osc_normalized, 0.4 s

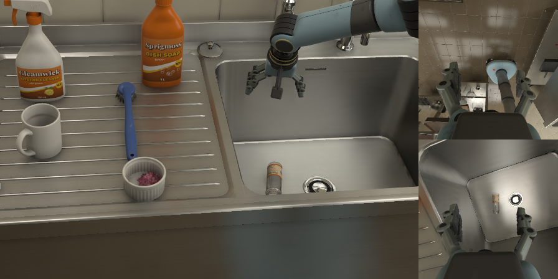R 180 -823 922, -7 -32 -94, -97 25 -1, 104. L 613 241 1087, -3 0 -100, 0 -100 0, 104. Camera 603 470 1959, -15 -73 -67, -99 14 7

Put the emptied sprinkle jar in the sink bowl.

done
